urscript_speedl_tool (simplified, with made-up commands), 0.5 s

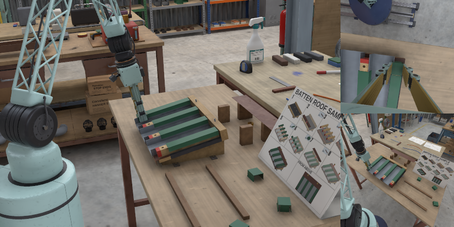R -171 744 1798, 18 98 5, -27 0 96, 36. Base. Camera 816, -2 38 92, 100 6 0

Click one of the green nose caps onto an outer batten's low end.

speedl(in_tool([-0.001, -0.001, -0.018, 0.00, 0.00, 0.00]), a=5)
rq_move(216)
set_base([0.000, 0.000, 0.000])
